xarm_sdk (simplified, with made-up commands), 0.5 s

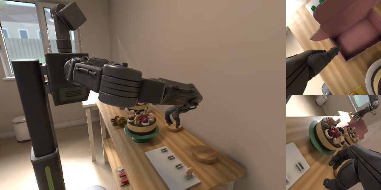R 413 -409 170, 25 2 -97, 1 100 3, 28, tips 12 19 104, 20 60 105, 6 59 105, -8 34 55, -18 33 50. L 454 305 211, -6 -71 -71, -7 -70 71, 11, tips 58 -74 73, 25 -94 100, 5 -101 106, -16 -95 100, -35 -81 87. Base. Camera -48 -823 486, 55 79 -27, 82 -57 0
right.set_servo_cartesian([412.6, -409.1, 170.5, 178.5, 14.2, 179.0])
right.set_gripper_position(297)
right.move_thumb(12.0, 18.8, 104.1)
right.move_index(19.9, 59.7, 105.1)
right.move_middle(5.5, 59.5, 105.2)
right.move_ring(-8.0, 33.8, 55.0)
right.move_little(-18.2, 33.0, 49.9)
left.set_servo_cartesian([454.0, 305.5, 211.2, 135.0, -0.5, -5.0])
left.set_gripper_position(117)
left.move_thumb(57.8, -73.9, 72.8)
left.move_index(24.6, -94.5, 99.7)
left.move_middle(4.9, -100.8, 105.8)
left.move_ring(-16.0, -95.1, 100.4)
left.move_little(-35.1, -80.7, 87.4)
base.move(0.0, 0.0, 0.0)

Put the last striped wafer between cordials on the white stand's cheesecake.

right.set_servo_cartesian([371.5, -534.3, 135.2, 180.0, 10.4, 170.7])
right.set_gripper_position(300)
right.move_thumb(12.1, 18.7, 104.1)
right.move_index(19.9, 59.7, 105.0)
right.move_middle(5.5, 59.5, 105.1)
right.move_ring(-8.0, 33.8, 55.1)
right.move_little(-18.1, 33.0, 50.0)
left.set_servo_cartesian([454.1, 305.3, 211.2, 134.9, -0.5, -5.0])
left.set_gripper_position(114)
left.move_thumb(58.0, -74.1, 72.9)
left.move_index(25.0, -93.9, 100.4)
left.move_middle(4.9, -100.4, 105.9)
left.move_ring(-15.6, -94.3, 101.3)
left.move_little(-35.1, -80.7, 87.5)
